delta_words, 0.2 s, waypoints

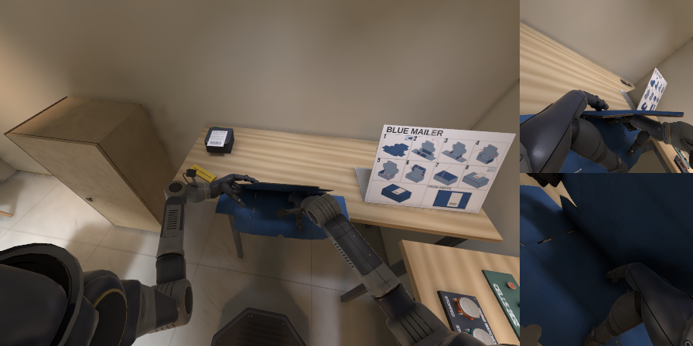R 133 648 372, 0 100 0, -15 0 99, 96, tips 15 -12 123, 23 106 124, 6 105 126, -10 40 66, -21 39 60. L -35 552 397, 91 20 -35, -34 -8 -94, 95, tips 15 12 123, 22 -95 127, 5 -101 126, -10 -40 66, -21 -39 60. Base. Camera 666, 0 75 66, 100 0 0

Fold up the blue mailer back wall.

R right 3 down 8 near 3 tipnear 3t499499500i500500500m498494502r500501501l500500500 L right 6 up 13 away 28 tipnear 6 ccw 2 tipleft 3 open 1t500500500i502491497m499504500r500500500l501501500 B500500500
